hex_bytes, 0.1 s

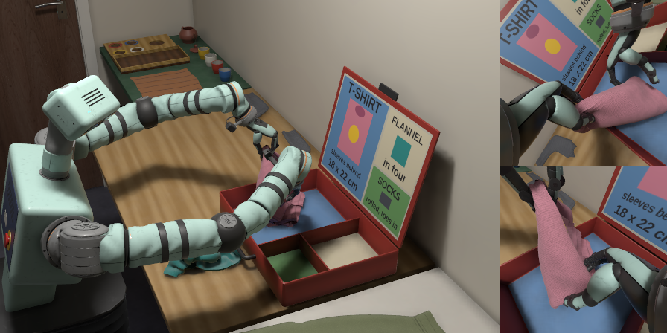R 54 1009 1526, -55 82 15, 67 32 67, 60, tips 13 3 104, 17 76 106, 4 76 105. L 25 929 1629, 0 100 0, -100 0 -4, 3, tips 13 -30 104, 18 -46 105, 1 -45 105. Base. Camera 1882, -1 51 86, 100 2 0

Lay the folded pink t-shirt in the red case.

8178047F980080080059B7FF85E8008007D78007FF7BD800800800800800800800FFF800800800800800800800800800800800800
